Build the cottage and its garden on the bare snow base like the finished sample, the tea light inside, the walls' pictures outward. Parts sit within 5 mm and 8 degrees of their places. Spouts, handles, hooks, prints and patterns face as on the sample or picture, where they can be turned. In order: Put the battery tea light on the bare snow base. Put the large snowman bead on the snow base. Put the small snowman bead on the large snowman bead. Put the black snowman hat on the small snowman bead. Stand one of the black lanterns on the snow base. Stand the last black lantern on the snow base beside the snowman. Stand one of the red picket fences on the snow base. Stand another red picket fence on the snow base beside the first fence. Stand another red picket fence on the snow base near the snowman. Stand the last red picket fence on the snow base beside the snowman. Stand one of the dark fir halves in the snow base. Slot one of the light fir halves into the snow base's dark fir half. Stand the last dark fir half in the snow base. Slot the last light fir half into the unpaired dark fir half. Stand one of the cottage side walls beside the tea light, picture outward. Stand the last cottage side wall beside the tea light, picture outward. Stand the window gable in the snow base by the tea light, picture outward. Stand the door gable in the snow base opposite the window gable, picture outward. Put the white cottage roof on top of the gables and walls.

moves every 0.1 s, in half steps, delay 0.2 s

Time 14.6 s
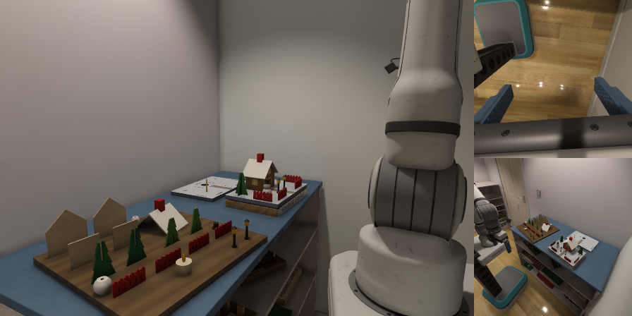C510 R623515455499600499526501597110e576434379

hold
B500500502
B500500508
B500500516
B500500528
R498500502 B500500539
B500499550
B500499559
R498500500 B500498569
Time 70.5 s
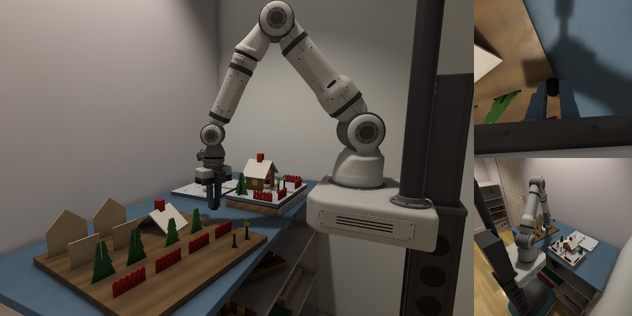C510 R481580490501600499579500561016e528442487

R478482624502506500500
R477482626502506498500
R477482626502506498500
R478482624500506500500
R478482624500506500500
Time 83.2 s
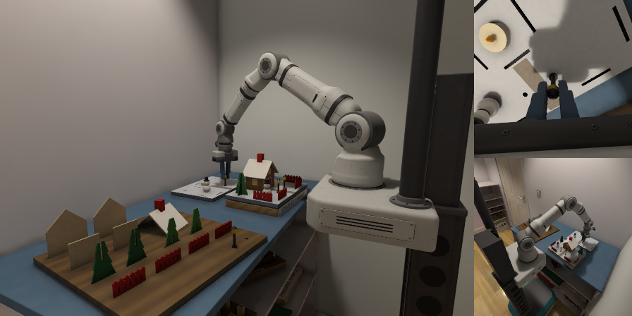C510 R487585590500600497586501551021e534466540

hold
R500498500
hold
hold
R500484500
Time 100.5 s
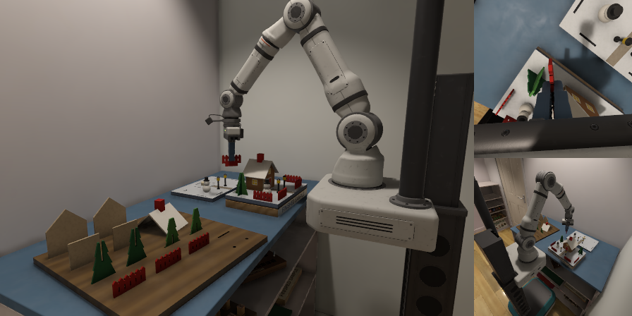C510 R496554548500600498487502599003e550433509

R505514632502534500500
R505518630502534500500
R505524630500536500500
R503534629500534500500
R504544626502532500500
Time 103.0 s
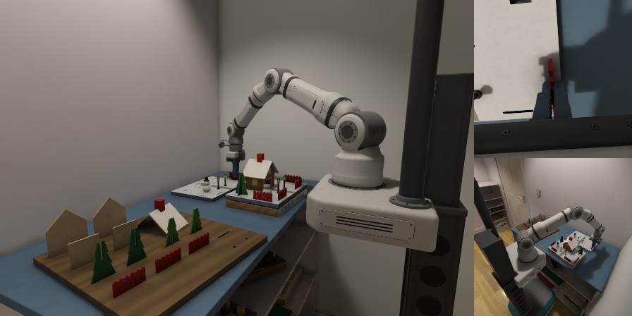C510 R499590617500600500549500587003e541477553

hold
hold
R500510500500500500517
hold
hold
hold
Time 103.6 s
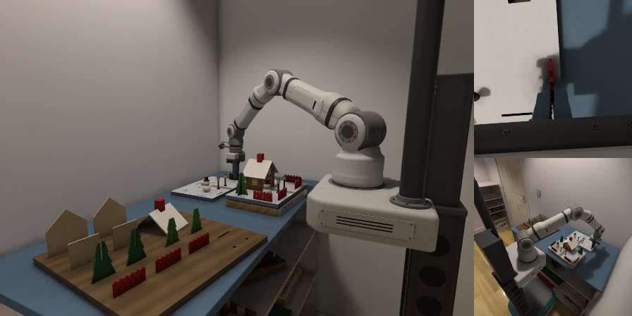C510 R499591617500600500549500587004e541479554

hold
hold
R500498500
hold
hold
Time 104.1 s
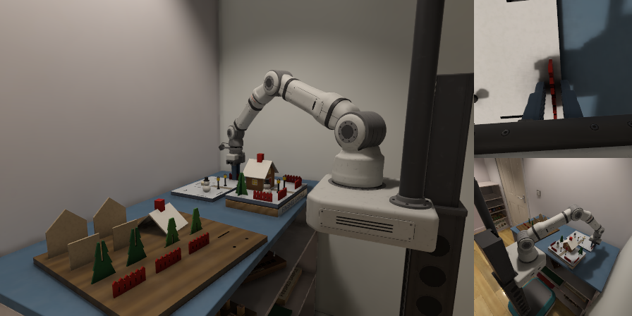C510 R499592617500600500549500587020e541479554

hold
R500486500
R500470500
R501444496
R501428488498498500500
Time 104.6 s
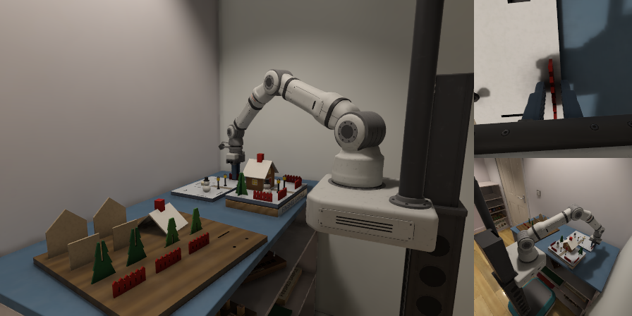C510 R499589617500600500549500587020e541477553

R496432460500492500500
R491452427500484500500
R487472395500476500500
R485486378500470500500
R485494370498470500500
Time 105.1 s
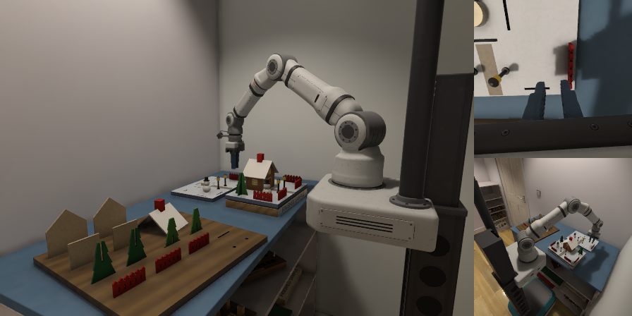C510 R497575603500600500539500592020e542461543

R485494370498470500500
R484494372500470500500
R484494372500470500500
R485494370498470500500
R485494370498470500500
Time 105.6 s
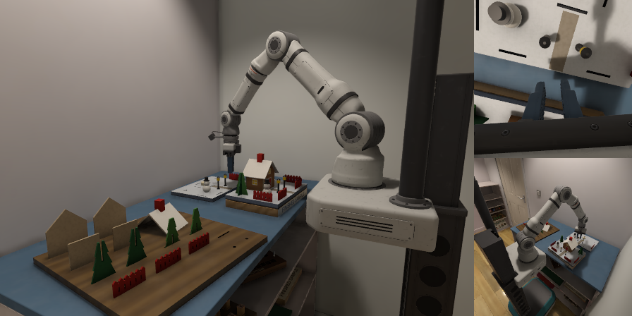C510 R493573569500600500512500599020e540447525

R484494372498470500500
R484494372500470500500
R484494372500470500500
R485494370498470500500
R485494370498470500500
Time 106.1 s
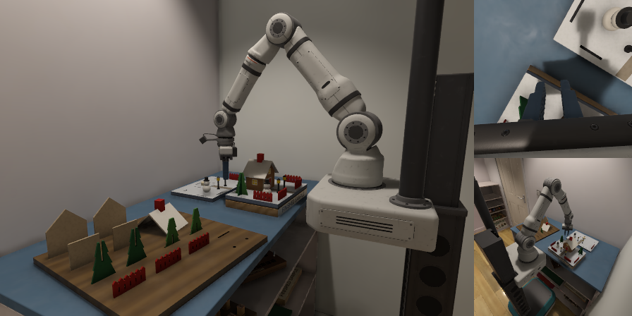C510 R488572535500600500485500599020e538439507

R485494370498470500500
R482492372498470500500
R485494370498470500500
R485494370498470500500
R485494370498470500500
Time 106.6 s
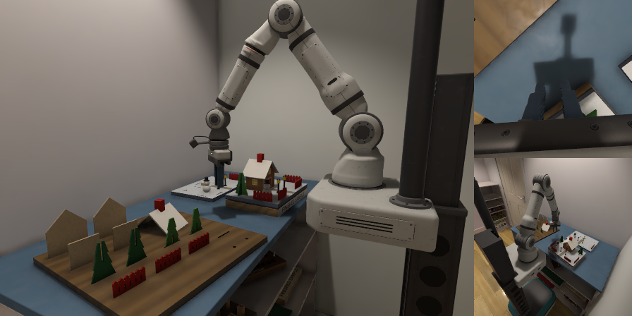C510 R484570501501600500458500591020e537436489

R482492372498470500500
R483494370498470502500
R483496370500470502500
R483500370500470500500
R482508372498470500500
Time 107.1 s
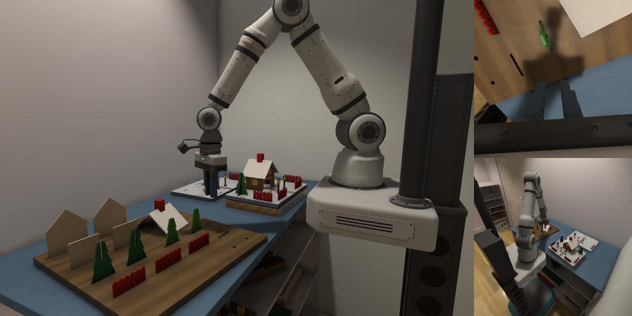C510 R480569467501600500435500576020e536436472

R483522376498472500500
R487542399498476500500
R489556424498482500500
R492552460
R495538483
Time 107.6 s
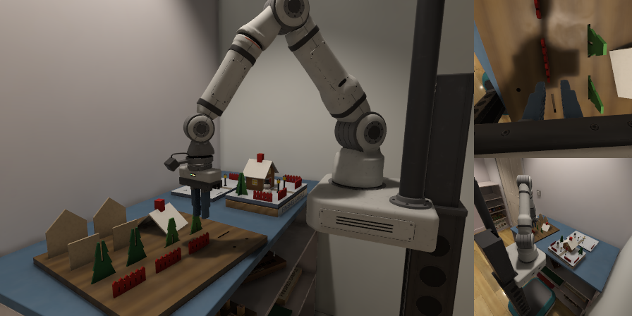C510 R476577439501600500419501559020e529443457

R498518498
R500506500
R500500500500498500500
hold
R500500500500500500500
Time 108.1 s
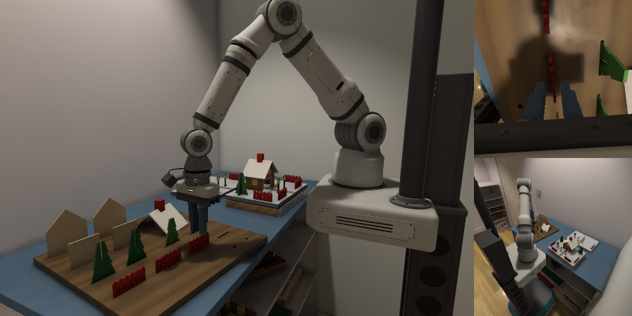C510 R476582437501600500418501558020e526446454

R502502500
R502510500
R500522500
R498534500
R500540500
R500532500
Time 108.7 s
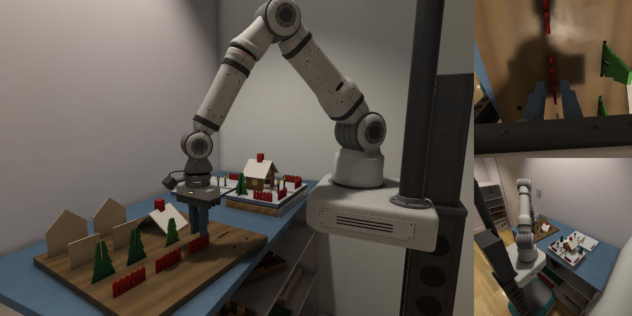C510 R476585437501600500418501558020e523449454

R500516500
R500506500
hold
hold
R500498500500500500480
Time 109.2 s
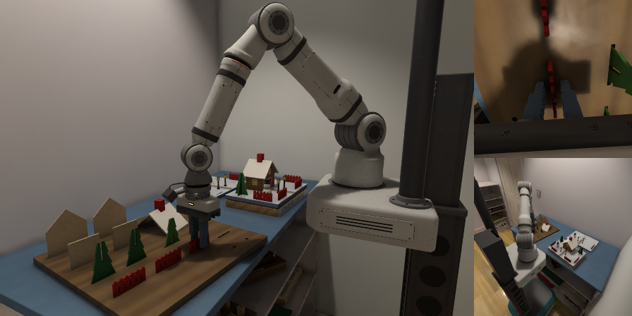C510 R476591437501600500418501558020e521452453

hold
hold
hold
hold
hold
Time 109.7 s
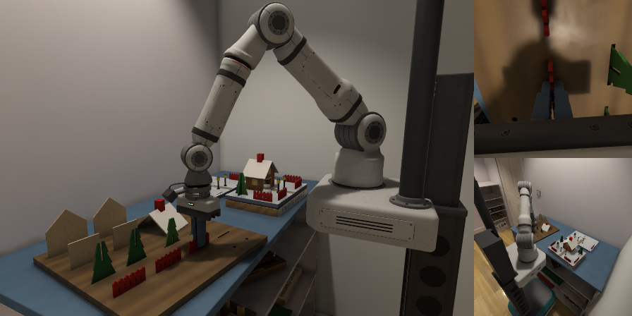C510 R476590437501600500418501558004e521452453

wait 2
R500482500
R502460502
R504438511
R505428524
R508428559500498500500
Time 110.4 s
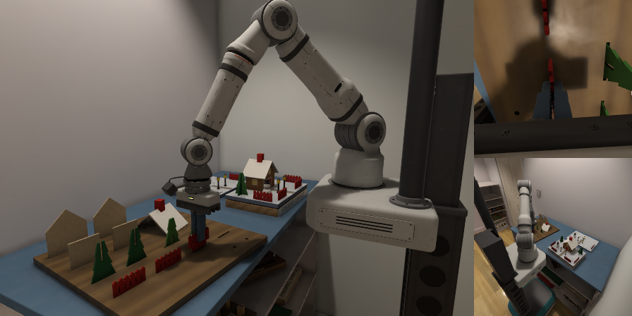C510 R476583438501600500418501558003e525447455

R513438593
R518458618500498500500
R520478627
R521492631502498500500
R521500633502498500500
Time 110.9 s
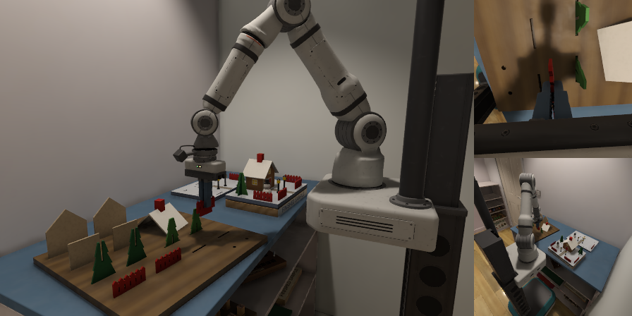C510 R480570461501600499418501557003e535436470

R521502633502496500500
R521504633
R519506633
R521506633502498498500
R521506633
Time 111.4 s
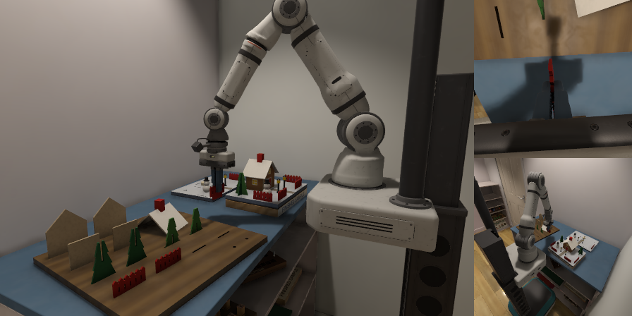C510 R486570496500600499416501555003e538435487

R521506633502496500500
R519504635
R519504635
R521506633500498498500
R521506633
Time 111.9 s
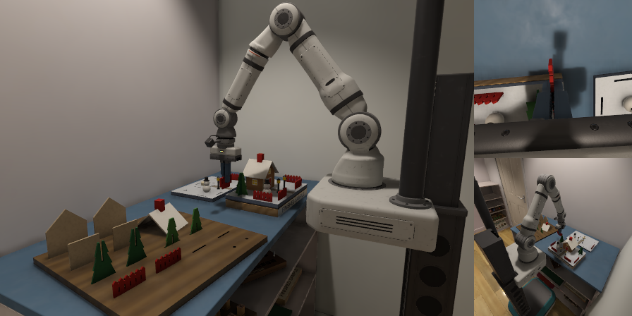C510 R491571530500600499415501553003e540437505

R521504633502496500500
R521504633
R521504633502498500500
R519506635
R519512633502498500500
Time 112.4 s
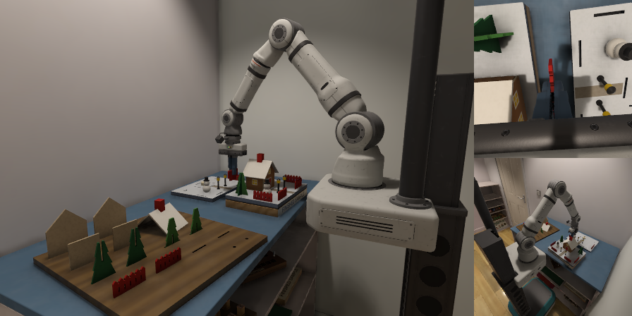C510 R497572565500600499414501551003e543444523

R520520627502496500500
R517538606
R511552582
R505550546
R502538519
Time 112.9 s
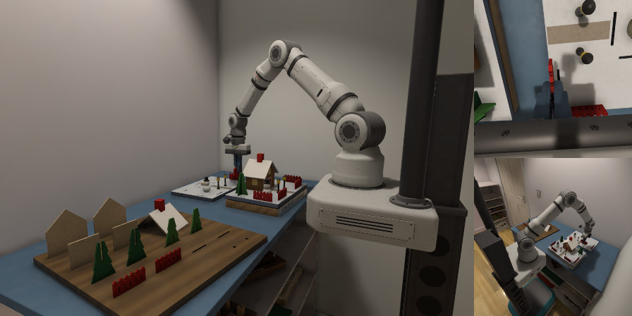C510 R502580595500600499413501549003e544458541

R502518502
R500506498500500500500
hold
hold
R500506500
R500512500
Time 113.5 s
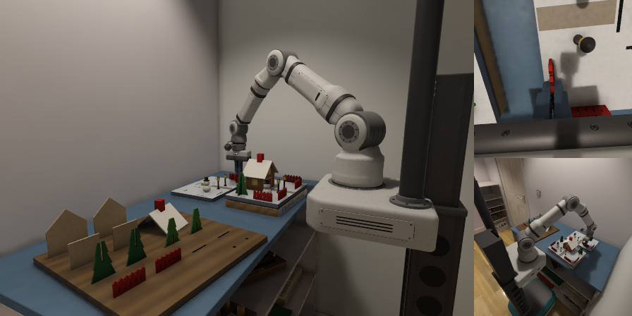C510 R502585597500600499413501549003e543462543

R500514500
R500508500
R500508500
R500510500
R500514500
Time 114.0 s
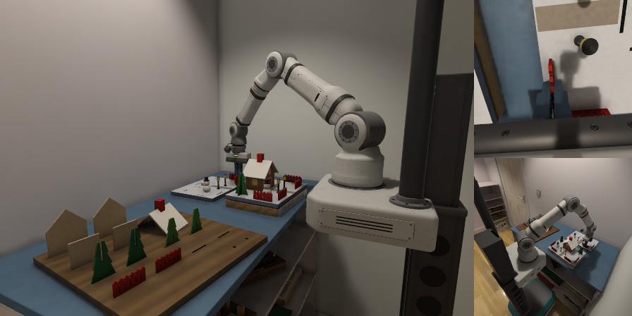C510 R502587597500600499413501549003e542463544

R500514500
R500516500
R500516500
hold
hold
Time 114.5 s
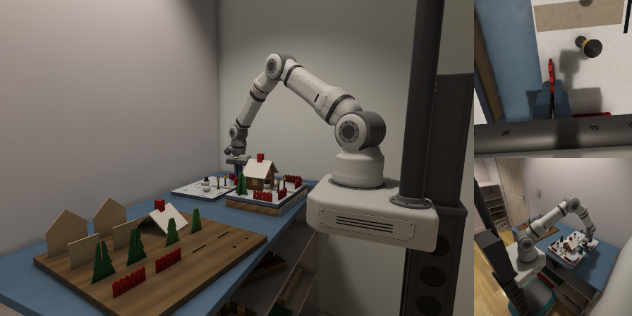C510 R502590597500600499413501549003e541465545

R500510500500500500517
hold
hold
R500506500
hold
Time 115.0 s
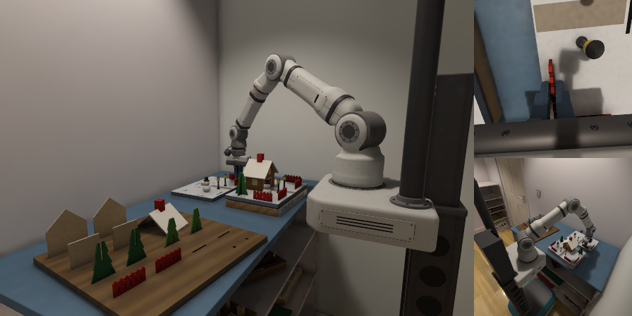C510 R502592597500600499413501549016e541466545

hold
hold
hold
R500486500
R500468498
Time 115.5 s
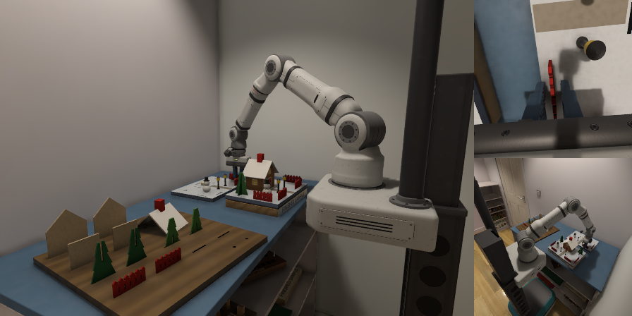C510 R502592597500600499413500549020e541466545

R500442492
R496422479
R488418448
R481432414
R474454390500502498500
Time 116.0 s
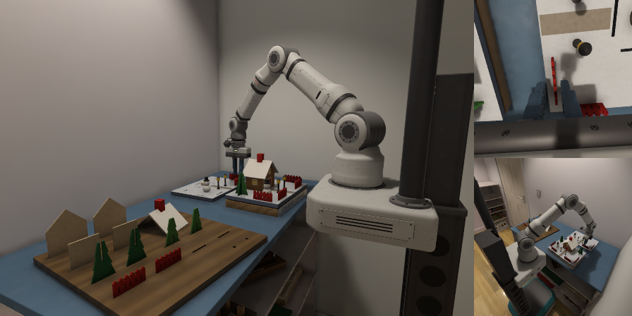C510 R501577592500600499413500549020e544455538

R473472378
R472486373498502500500
R472494373
R472500371498502500500
R472502371
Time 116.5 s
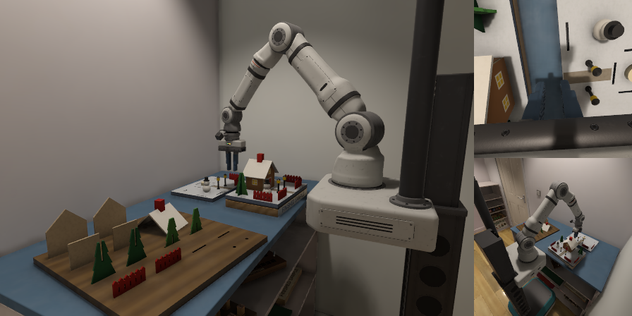C510 R494569561501600500414501551020e542443519

R472502371500502500500
R472502371500504502500
R472500373
R472502373498502500500
R472502373
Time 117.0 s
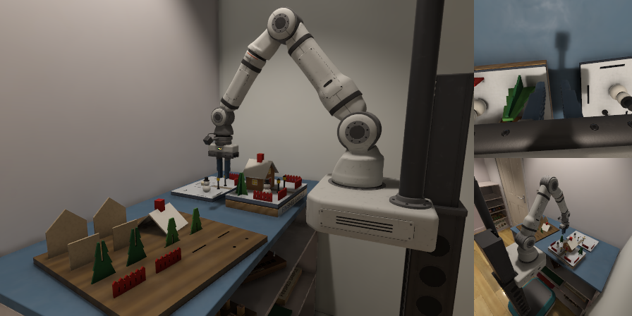C510 R486570527500600500415500553020e538438502

R472502371498502500500
R472500371
R470500371498502502500
R470502371
R470502371498502500500
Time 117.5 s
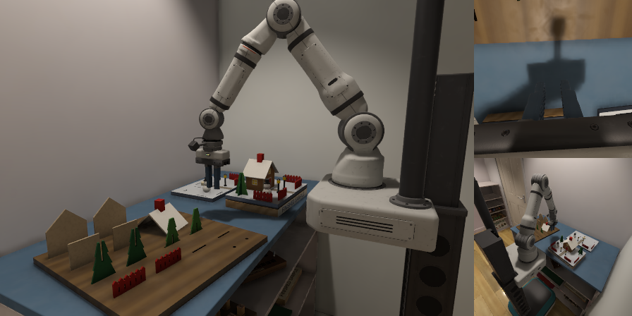C510 R479570494501600500416501554020e534437486

R470500371
R472500371498502500500
R472502371
R470502373500502500500
R470502373500504500500
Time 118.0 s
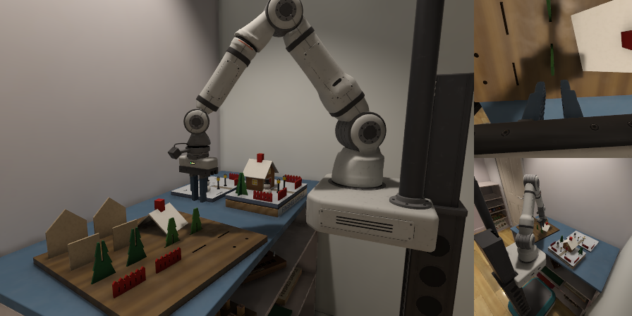C510 R471571460501600500417501555020e530440468

R472502371
R472506373
R473516378498502502500
R477532395
R482546419
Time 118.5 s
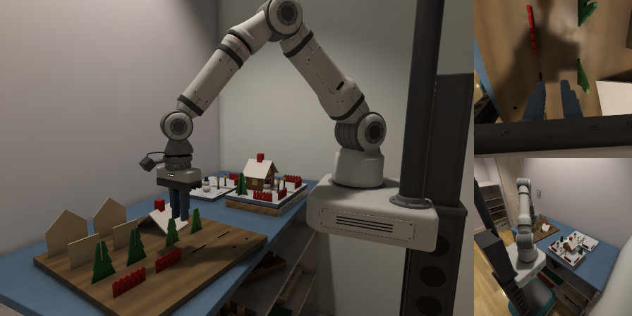C510 R463572427501600501418500557020e525448451

R490544453
R494534480
R498518498
hold
R500500500
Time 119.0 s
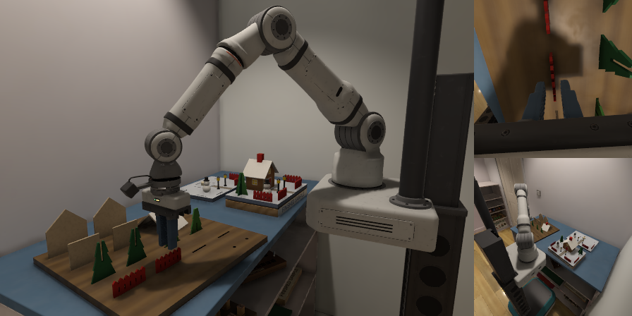C510 R460582416501600500418501558020e520457444

hold
R500500500
R500510500
R500522500
R500534500
R500540500
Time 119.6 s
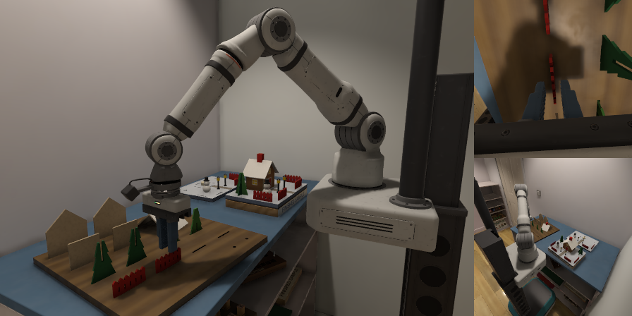C510 R460584416501600500418501558020e519458443

R500532500
R500518500
hold
hold
R500498500500500500480
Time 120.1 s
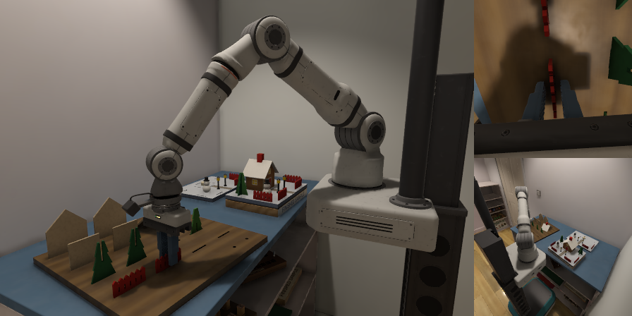C510 R460591416501600500418501558020e516462442

hold
R500500500
hold
hold
hold
hold
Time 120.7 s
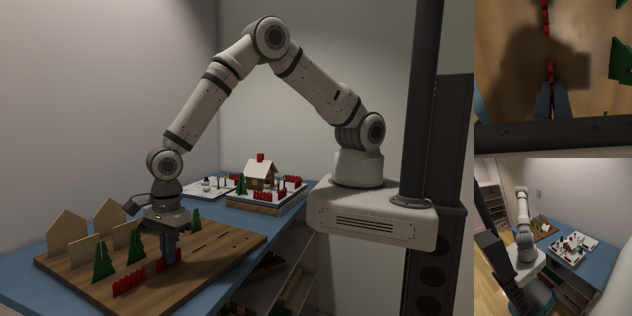C510 R460591416501600500418501558003e516462442

hold
R500482500
R502460502
R503434507
R505420517
R506412548
R512416580
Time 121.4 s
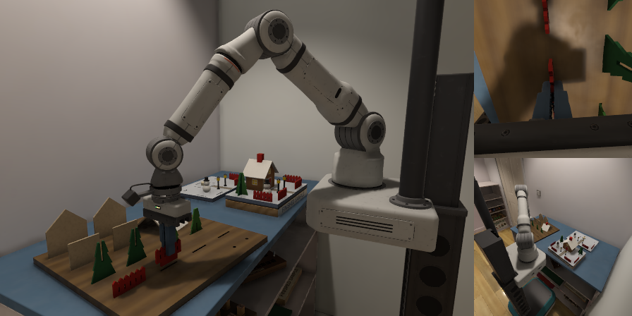C510 R460581416500600500418500558003e521455445

R516434610500498498500
R517458622
R516480628500498500500
R517492632502496500500
R519500635
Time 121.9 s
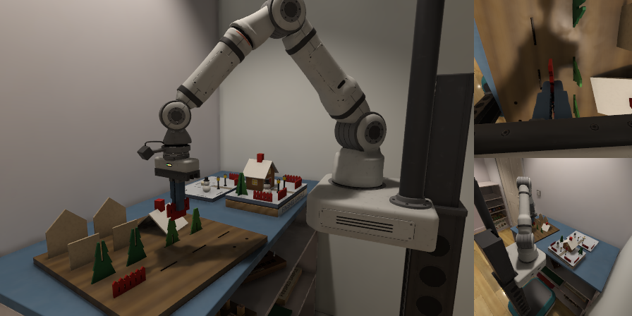C510 R464564441501600499418501557003e530441462

R517506632
R517512630500498500500
R517516632500496500500
R517518632
R517518632502498500500
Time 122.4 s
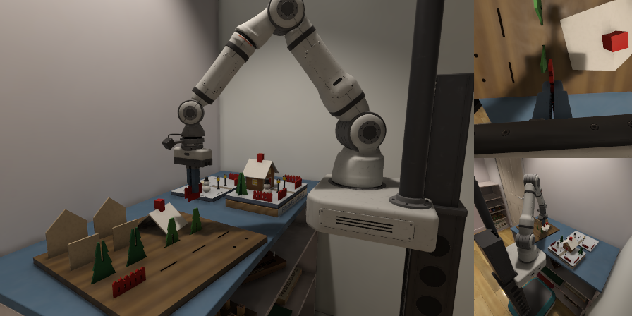C510 R469565475501600499416501554003e532438478

R517518630502498500500
R519518631502496500500
R517518632
R517516632502498500500
R517516632502498498500
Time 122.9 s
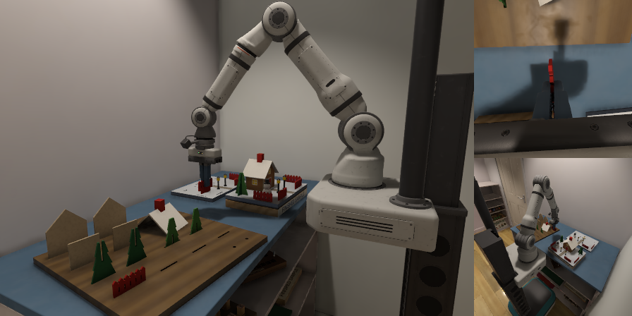C510 R474570510500600499415501552003e532440496

R517518630502496498500
R517520630
R518522628500498500500
R515534612500498500500
R512544586
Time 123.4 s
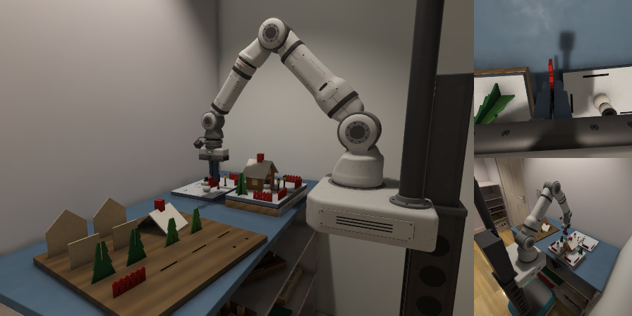C510 R479575544501600499413502550003e532447515

R506544550
R502534521
R501520504
hold
hold
